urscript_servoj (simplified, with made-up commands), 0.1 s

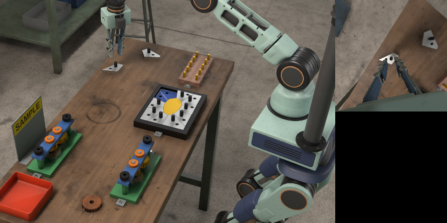R joints 3 60 4 44 -5 73 32, 723 -23 85, 6 -3 -100, -53 -85 -1, 25. Torso joints 345. Base. Camera -248 1374 1126, 37 -70 -62, -87 -49 3
servoj([0.0466, 1.0386, 0.0676, 0.7703, -0.0930, 1.2728, 0.5639])
rq_move(209)
set_torso([0.345])
set_base([0.000, 0.000, 0.0000])

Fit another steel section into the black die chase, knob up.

servoj([0.0459, 1.0334, 0.0671, 0.7796, -0.0929, 1.2655, 0.5669])
